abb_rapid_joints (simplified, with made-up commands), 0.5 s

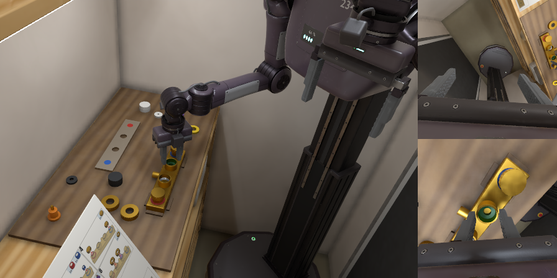R joints -14 0 -1 104 14 -91 81, 378 -236 74, -1 0 -100, -100 8 1, 40. L joints 166 47 -132 126 -83 48 164, 354 230 532, 0 0 -100, 19 -98 0, 110. Torso joints 935. Base. Camera 808 488 809, -49 -62 -61, -83 54 11
T_ROB_R: MoveAbsJ [-13.7,0.4,-1.2,104.2,14.2,-90.9,81.4], v10, fine, tool0;
T_ROB_R: g_MoveTo 40.5;
T_ROB_L: MoveAbsJ [166.1,47.5,-132.0,125.8,-82.8,48.3,164.0], v10, fine, tool0;
T_ROB_L: g_MoveTo 110.0;
Set_torso [935.3];
Set_base [0.0,0.0,0.0];

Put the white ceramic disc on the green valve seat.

T_ROB_R: MoveAbsJ [-16.4,-3.8,14.6,109.8,14.2,-93.2,72.2], v200, fine, tool0;
T_ROB_R: g_MoveTo 50.9;
Set_base [-0.1,0.1,0.0];
